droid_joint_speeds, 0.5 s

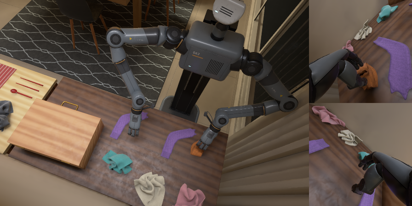R joints 73 82 -124 119 -5 -32 112, 491 -253 916, 3 0 -100, 99 15 3, 60, tips 17 8 123, 27 85 125, 6 85 124, -16 85 121. L joints 17 69 -70 129 -5 -53 80, 413 156 892, 3 -1 -100, -98 22 -3, 38, tips 17 -20 123, 26 -74 125, 6 -74 124, -15 -74 121. Torso joints 772. Base. Camera 861 -95 2074, -45 -9 -89, -34 94 8

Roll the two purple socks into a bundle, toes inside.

[0.00, 0.00, 0.00, 0.01, 0.00, 0.00, 0.00, 0.37, 0.000, 0.000, 0.000, 0.000, 0.000, 0.000, 0.000, 0.000, 0.000, 0.000, 0.000, 0.000, 0.21, -0.14, -0.13, 0.08, 0.17, -0.03, -0.32, 0.61, 0.000, 0.000, 0.000, 0.000, 0.000, 0.000, 0.000, 0.000, 0.000, 0.000, 0.000, 0.000, -0.001, 0.000, 0.000, 0.000]
